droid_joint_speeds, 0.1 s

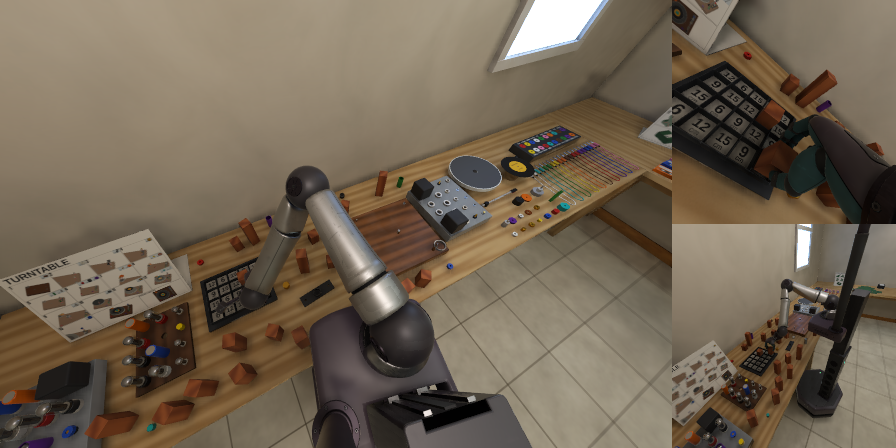R joints -20 75 43 108 51 -61 -48, 367 359 87, 1 -2 -100, 96 27 0, 35, tips 16 20 124, 24 70 125, 6 69 125, -10 43 56, -22 42 51. Torso joints 850. Base. Camera 13 139 925, 56 -13 -82, -23 -97 0

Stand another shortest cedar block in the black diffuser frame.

[0.00, 0.17, -0.04, -0.09, -0.14, -0.02, 0.03, 0.79, 0.000, 0.000, 0.000, 0.000, 0.000, 0.000, 0.000, 0.000, 0.000, 0.000, 0.000, 0.000, 0.000, 0.000, 0.000, -0.002, 0.000, 0.000, 0.00]
